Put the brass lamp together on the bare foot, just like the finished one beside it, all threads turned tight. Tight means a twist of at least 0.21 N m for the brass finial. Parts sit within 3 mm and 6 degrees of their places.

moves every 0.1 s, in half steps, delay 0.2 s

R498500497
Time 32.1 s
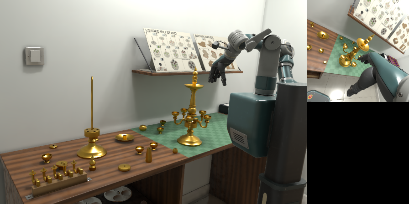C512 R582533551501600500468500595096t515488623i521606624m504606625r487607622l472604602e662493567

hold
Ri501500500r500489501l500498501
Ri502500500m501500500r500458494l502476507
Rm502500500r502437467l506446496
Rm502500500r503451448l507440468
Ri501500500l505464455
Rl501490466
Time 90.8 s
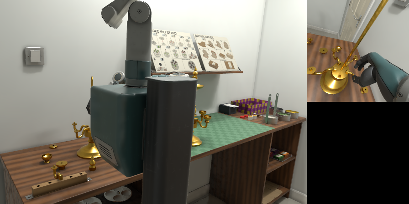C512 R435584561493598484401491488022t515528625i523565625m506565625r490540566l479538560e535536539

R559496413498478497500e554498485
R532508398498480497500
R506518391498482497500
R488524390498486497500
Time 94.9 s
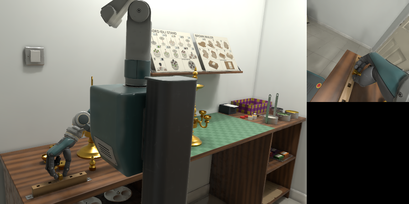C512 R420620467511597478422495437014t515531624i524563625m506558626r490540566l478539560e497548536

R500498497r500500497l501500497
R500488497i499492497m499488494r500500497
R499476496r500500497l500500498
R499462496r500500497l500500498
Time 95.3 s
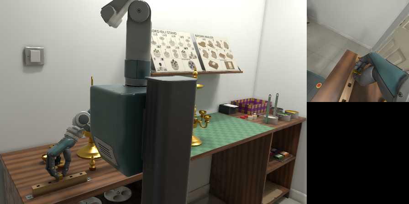C512 R420620468512597478422495437007t515536623i523559624m506557625r490540563l479539556e497548536

R500456497t502518493m500489495r500501497l500500498
R500462497
R500472497t501518493m500490495r500501498l500501498
R500484497
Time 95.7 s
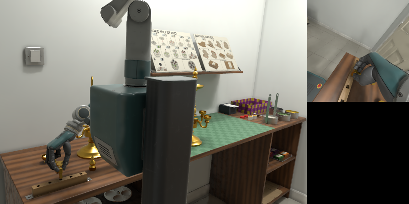C512 R420612467511597478422495437007t516536624i523559624m506556625r490540559l479539554e498544537

R500492497
Rr500501499l500501499
Re494494499
hold
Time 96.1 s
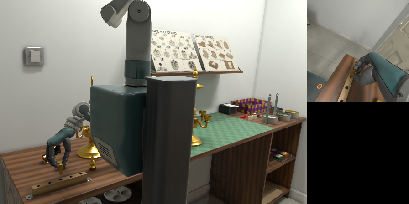C512 R420609467512597478422495437007t516536624i523559624m506557625r490541558l478540552e499542537

Rr499501499l500501499
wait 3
R499500498
hold
hold
R500500497
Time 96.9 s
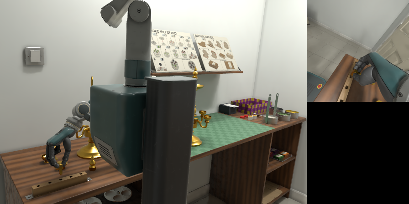C512 R420609468512597478422495437007t516536624i523559624m506557625r490542556l478542551e498542537

hold
R504486502502504499500
R511464507503512500500
R523444523501522502500t500518493r500501500e546442507
R541434542501532502500e577430508
R554432559503538500500e605440507
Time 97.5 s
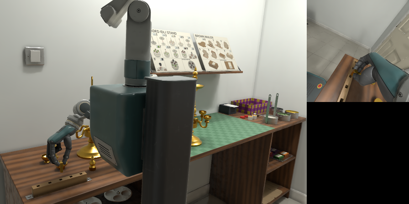C512 R421606469511597478420496440007t516536624i523559624m506557625r490542556l478542551e500539537

R560436567503540500500e618456501
R562444573503538500500e625468494
R562448576504538499500e627480487
R560452577504538499500e624490479
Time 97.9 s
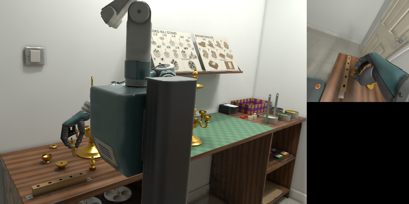C512 R431593480504597477407495463007t515536623i523559624m506557625r490543556l478542551e521526539

R559456578503538498500e616496473
R556460578503538498500
R550464577504540499500
R545468577504540499500
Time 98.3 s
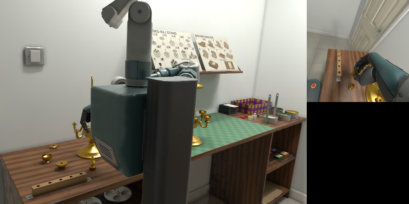C512 R444582497498598479401495490007t515536623i523559624m506557625r490543556l478542551e547523534

R538472574503538498500
R531476572503538498500
R523482568503538498500
R515486567502538499500e520498487
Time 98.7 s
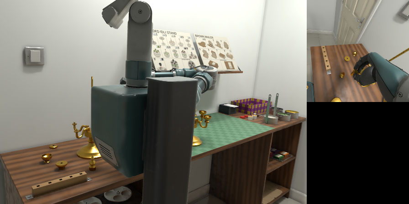C512 R454576514492598482402496519007t515536623i523559624m506557625r490543556l478542551e563527528

R507492563503538498500e506496495
R498498560503540498500e498494501
R490506559503540498500
R482512555503538498500t500517494i499493498m499489494
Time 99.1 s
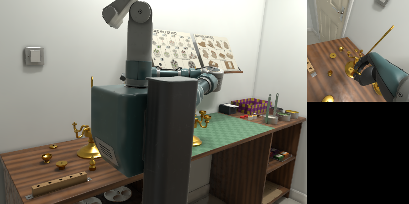C512 R458573529489598486411496546007t515536623i523559624m506557625r490543556l478542551e568527525

R474518551503538498500
R466526547503540498500
R459532542503540498500
R454540536502538499500
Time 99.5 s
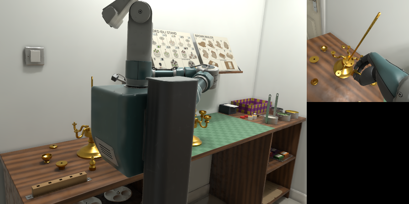C512 R455576542487599491428497569007t515535624i523559624m505556625r490543556l478542551e562525528

R453548531502538499500e417486524
R459548522502534499500e425492521
R470536511502524499500
R486524501502514499500
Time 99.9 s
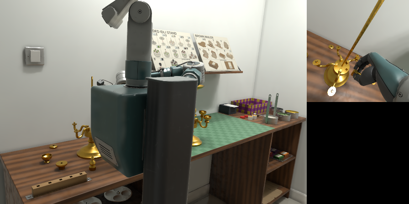C512 R446584551487599496450497586007t515535624i523558624m505556625r490543556l478542551e547522534

R494512499502508499500
hold
R499500496
hold
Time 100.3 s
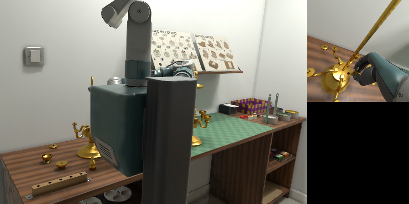C512 R441590553487599498461497592007t515535624i523558624m505556625r490543556l478542551e538522536

hold
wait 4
R500496497
hold
hold
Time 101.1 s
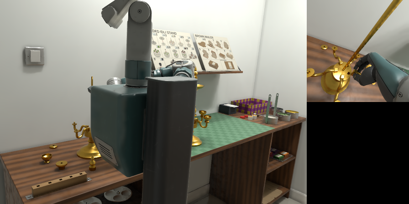C512 R441591553487599498461497592007t515535624i523558624m505556625r490543556l478542551e538522536

hold
R492502493498500501500
R484506490498498504500
R485504491
R491502495498500501500
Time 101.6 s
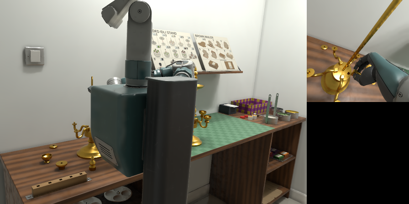C512 R441591553487599498462497592007t515535624i523558624m505556625r490543556l478542551e538522536

R496502498
R499504498
R500504500
R500506500
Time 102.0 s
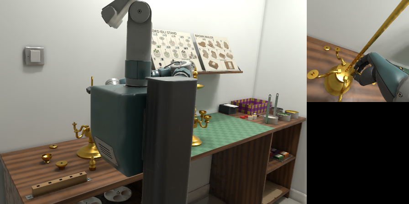C512 R439592552485599496461497592007t515535624i523558624m505556625r490543556l478542551e536523537

R500508497
R500506497t499518493
R500502497
R500500497
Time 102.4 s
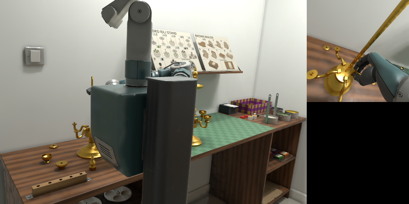C512 R439593552485599496461497592007t515535624i523558624m505556625r490543556l478542551e536524537

hold
hold
hold
R500504497
